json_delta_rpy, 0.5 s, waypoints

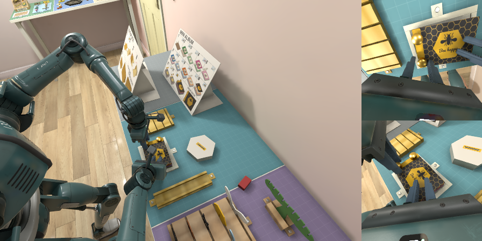R 461 -20 50, 39 66 -64, 86 -50 0, 15. L 444 79 50, 0 -1 -100, -46 -89 1, 32. Base. Camera 440 -427 711, 21 63 -75, 92 -39 -7

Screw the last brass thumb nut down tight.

{"right": {"position": {"x": -0.6, "y": -0.8, "z": -4.6}, "rotation": {"roll": -0.5, "pitch": 0.5, "yaw": -0.1}}, "left": {"position": {"x": -0.1, "y": -0.2, "z": 0.0}, "rotation": {"roll": 0.3, "pitch": 0.8, "yaw": 59.3}}}
